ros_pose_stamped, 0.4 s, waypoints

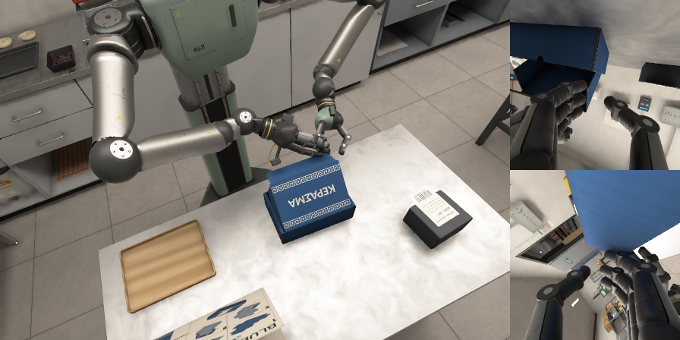R 467 121 197, 60 71 -37, -59 8 -81, 13, tips 0 -16 145, 23 23 149, 0 15 146, -23 15 147. L 458 185 119, 84 -48 -26, 47 88 -11, 27, tips 0 23 145, 23 -21 147, 0 -21 147, -23 -26 147. Base. Camera 896 -281 867, -56 24 -80, 52 85 -11
right_pose: {position: {x: 0.4668, y: 0.1210, z: 0.1966}, orientation: {x: -0.675, y: 0.477, z: -0.051, w: 0.560}}
right_gripper: {position: 0.0129}
right_thumb: {thumb_x: 0.0000, thumb_y: -0.0159, thumb_z: 0.1450}
right_index: {index_x: 0.0230, index_y: 0.0229, index_z: 0.1491}
right_middle: {middle_x: 0.0000, middle_y: 0.0147, middle_z: 0.1465}
right_ring: {ring_x: -0.0230, ring_y: 0.0150, ring_z: 0.1469}
left_pose: {position: {x: 0.4578, y: 0.1851, z: 0.1193}, orientation: {x: 0.160, y: 0.779, z: -0.190, w: 0.576}}
left_gripper: {position: 0.0268}
left_thumb: {thumb_x: 0.0000, thumb_y: 0.0230, thumb_z: 0.1446}
left_index: {index_x: 0.0230, index_y: -0.0214, index_z: 0.1466}
left_middle: {middle_x: 0.0000, middle_y: -0.0215, middle_z: 0.1465}
left_ring: {ring_x: -0.0230, ring_y: -0.0261, ring_z: 0.1469}
base: {forward: 0.0000, left: 0.0000, turn_left: 0.000}

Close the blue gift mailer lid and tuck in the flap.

right_pose: {position: {x: 0.4683, y: 0.1213, z: 0.1957}, orientation: {x: -0.675, y: 0.477, z: -0.051, w: 0.561}}
right_gripper: {position: 0.0130}
right_thumb: {thumb_x: 0.0000, thumb_y: -0.0158, thumb_z: 0.1450}
right_index: {index_x: 0.0230, index_y: 0.0180, index_z: 0.1476}
right_middle: {middle_x: 0.0000, middle_y: 0.0152, middle_z: 0.1465}
right_ring: {ring_x: -0.0230, ring_y: 0.0149, ring_z: 0.1469}
left_pose: {position: {x: 0.4846, y: 0.2129, z: 0.1190}, orientation: {x: 0.235, y: 0.818, z: -0.235, w: 0.470}}
left_gripper: {position: 0.0279}
left_thumb: {thumb_x: 0.0000, thumb_y: 0.0234, thumb_z: 0.1447}
left_index: {index_x: 0.0230, index_y: -0.0216, index_z: 0.1466}
left_middle: {middle_x: 0.0000, middle_y: -0.0219, middle_z: 0.1465}
left_ring: {ring_x: -0.0230, ring_y: -0.0228, ring_z: 0.1465}
base: {forward: 0.0000, left: 0.0001, turn_left: 0.000}
